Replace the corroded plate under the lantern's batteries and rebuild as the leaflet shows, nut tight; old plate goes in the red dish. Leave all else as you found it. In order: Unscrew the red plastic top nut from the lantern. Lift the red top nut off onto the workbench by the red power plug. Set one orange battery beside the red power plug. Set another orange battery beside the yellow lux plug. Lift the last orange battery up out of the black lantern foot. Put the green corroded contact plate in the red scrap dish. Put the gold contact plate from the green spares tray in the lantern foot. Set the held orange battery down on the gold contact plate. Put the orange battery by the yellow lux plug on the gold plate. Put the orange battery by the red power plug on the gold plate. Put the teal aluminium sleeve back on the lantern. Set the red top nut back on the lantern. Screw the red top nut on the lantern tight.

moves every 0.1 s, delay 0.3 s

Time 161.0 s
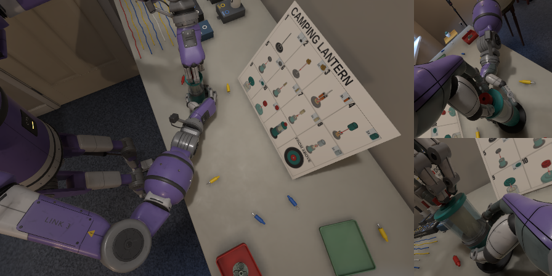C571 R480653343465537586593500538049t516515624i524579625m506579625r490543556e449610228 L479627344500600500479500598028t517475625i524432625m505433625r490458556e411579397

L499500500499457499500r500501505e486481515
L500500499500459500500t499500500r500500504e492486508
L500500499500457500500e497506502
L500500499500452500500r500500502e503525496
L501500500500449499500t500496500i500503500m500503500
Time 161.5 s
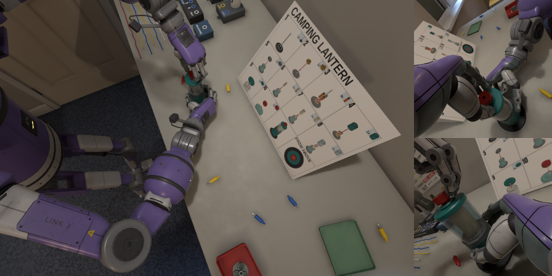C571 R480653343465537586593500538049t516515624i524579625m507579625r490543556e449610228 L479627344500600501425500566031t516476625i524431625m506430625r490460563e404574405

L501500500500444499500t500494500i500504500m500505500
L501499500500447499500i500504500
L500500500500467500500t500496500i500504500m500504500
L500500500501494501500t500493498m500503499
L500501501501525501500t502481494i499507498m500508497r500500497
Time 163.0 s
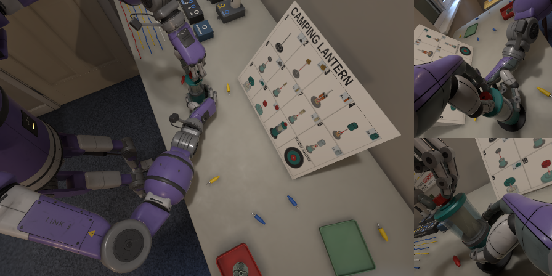C571 R480653343465537586593500538049t516515624i524579625m507579625r490543556e449611228 L479627344500600501439499579016t521468624i524436625m506437625r490460559e404579405

Lt492490496i499506498m501504498r500499499
Lt493491497i499505499m501503499
Lt494491497m501502499r500499499
Lt497494498i500503499m500501499
L499500499500500501500t504499500i500501500m499500500
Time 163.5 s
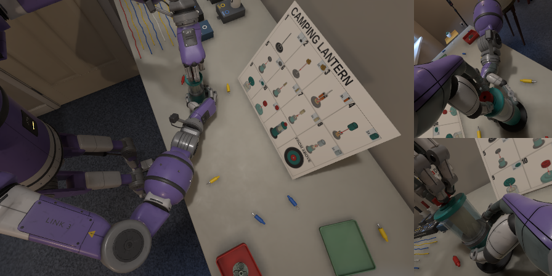C571 R480653343465537586593500538049t516515624i524579625m507579624r490543556e449611228 L480627345501600500480501598018t517469624i524435625m506438625r490459557e410582397

Lt505501500i500499499m500499500r500501501
Lt504501500i500498500m500498500
Rt499520497i500492499m499491499 L498500499501500501500t503502500i500498500m500497500
R499500500t500505500i500498500m500498500 Lt502502500i500497500m500497500
Rt500499500i500501500m500501500 L500497499t501507500i500493500m500492500r500500502
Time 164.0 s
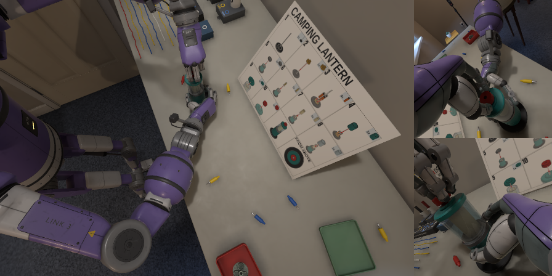C571 R480653343465537586593500538049t516515624i524579625m507579625r490543556e449611228 L480627344501600499480501598021t515471624i524434625m506437625r490458557e410582397

Rt500499500i500501500 L500489500t499508500i500493500m500491500r500501505
R499499500t500498500i500502500m500501500 L499480501500498500500m501493500r500501506
Rt500498500i500502500m500502500 L495475505500495500500t498503500r500501506
Rt500493500i499506500m500507500r500499502 L490476511500492500500r500500504
Rt500489500i500511500m500514500r500499505 L484482517500488500500
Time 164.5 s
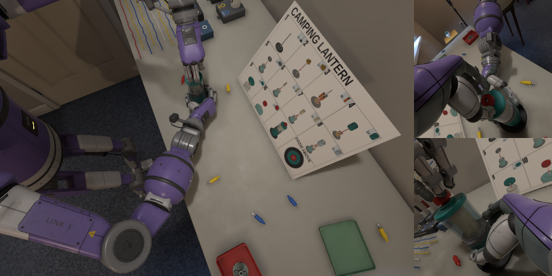C571 R480653343465538586592500538053t516513624i524581625m507581625r490543556e449611228 L479624344500600500479500598037t517479624i524427625m506428625r490460560e411581397

R500500501t499488500i500512500m500514500r500499505 L480488521500484500500
Ri500507500m500507500r500499506 L478491522499483500500r500500501
R501500497t500497500r500499505 L478491523499482500500
R505500488r500499505 L478492522500482501500
R509500479 L479492521500483501500e469491518
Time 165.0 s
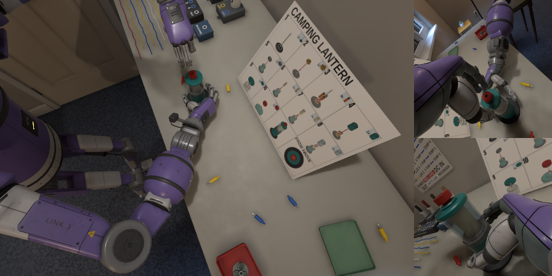C571 R480653343464538586592501538078t515501625i524593626m507595625r490541560e449610228 L472614352500600500459500591040t515481624i524426625m507426625r490460565e402577406

R512499473e507474488 L483493517500486500500e473491514
R511494473e504476486 L487495513500490500500
R510481475e504472483 L493499507500495501500
R510467477e503465481
R509460479e501462481
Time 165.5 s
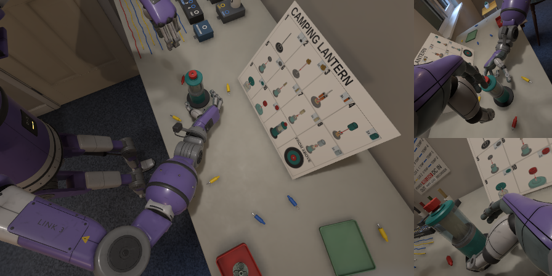C571 R484652334465538586592500538080t515499625i524594626m507595625r490540566e452602224 L462610362501600500435500576040t515481624i524426625m507426625r490460566e385573417

R509459480e500461483
R506469484e499468487 L500501500500500500500
R505477489500500500500e499477492 L500500500
R502488495
hold
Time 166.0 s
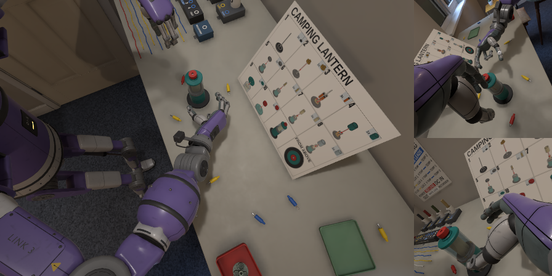C571 R489635322465538586593500538080t515499625i524594626m507595625r490540566e452585215 L461610363500600500433500574040t515481624i524426625m507426625r490460566e383573418

hold
R500500500
hold
hold
hold
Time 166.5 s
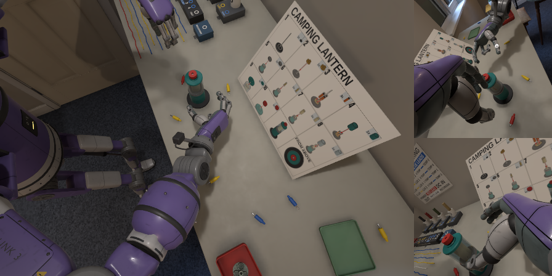C571 R489630320465538586593501538080t515499625i524594626m507595625r490540566e452579213 L461610363500600500432500574040t515481624i524426625m507426625r490460566e383573418

hold
hold
hold
hold
